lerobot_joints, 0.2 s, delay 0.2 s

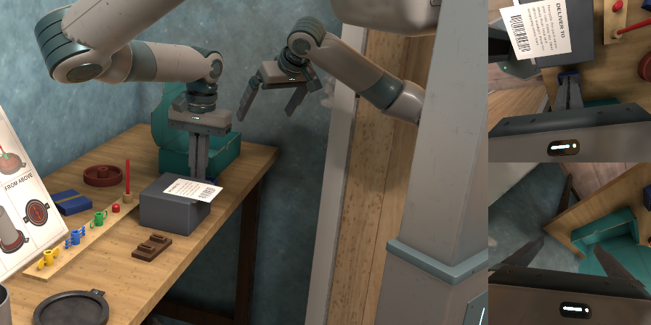R joints 5 12 -37 124 -14 -98 47, 505 -133 150, 55 -12 -83, 21 98 0, 128. L joints 48 30 -90 105 49 -80 21, 446 113 46, 0 1 -100, 85 53 0, 4. Torso joints 931. Base. Camera -508 824 575, 69 -61 -37, -64 -76 6
{"right_j1.pos": 4.8, "right_j2.pos": 12.0, "right_j3.pos": -36.7, "right_j4.pos": 123.6, "right_j5.pos": -14.0, "right_j6.pos": -97.6, "right_j7.pos": 46.8, "right_grip.pos": 100, "left_j1.pos": 47.8, "left_j2.pos": 30.4, "left_j3.pos": -90.2, "left_j4.pos": 105.4, "left_j5.pos": 48.6, "left_j6.pos": -80.2, "left_j7.pos": 20.6, "left_grip.pos": 3, "t1.pos": 930.7, "forward.pos": 0.0, "left.pos": 0.0, "turn_left.pos": 0.0}

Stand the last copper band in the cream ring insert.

{"right_j1.pos": 4.9, "right_j2.pos": 12.0, "right_j3.pos": -36.7, "right_j4.pos": 123.6, "right_j5.pos": -14.0, "right_j6.pos": -97.6, "right_j7.pos": 46.8, "right_grip.pos": 100, "left_j1.pos": 46.8, "left_j2.pos": 30.3, "left_j3.pos": -90.3, "left_j4.pos": 103.9, "left_j5.pos": 47.6, "left_j6.pos": -78.3, "left_j7.pos": 19.8, "left_grip.pos": 3, "t1.pos": 930.7, "forward.pos": -0.1, "left.pos": 0.0, "turn_left.pos": 0.0}
